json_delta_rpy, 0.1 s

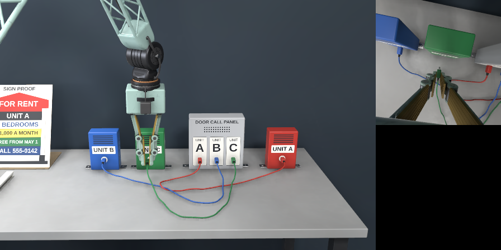R 765 52 78, 2 4 -100, 62 -78 -1, 13. Base. Camera -195 -757 584, 79 53 -30, 56 -83 0

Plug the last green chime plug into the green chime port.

{"arm": {"position": {"x": 7.8, "y": 4.7, "z": -5.5}, "rotation": {"roll": 0.0, "pitch": 0.0, "yaw": -0.5}, "grip": 0.00}}
